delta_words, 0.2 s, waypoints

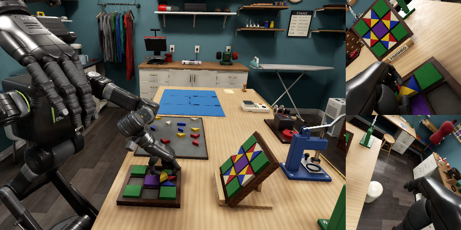R -175 123 335, 0 100 0, 91 0 -42, 96, tips 15 -12 123, 21 106 124, 4 106 125, -13 107 122, -28 104 102. L -20 493 664, 5 100 0, -100 5 4, 11, tips 17 -28 107, 18 -64 109, 6 -44 69, -10 -41 61, -22 -40 56. Camera 540, 1 36 93, 100 -2 0

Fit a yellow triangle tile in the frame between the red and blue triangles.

R right 0 L left 1 down 6 ccw 1 close 4t500498499i500504498m500500500r500500500l500500500
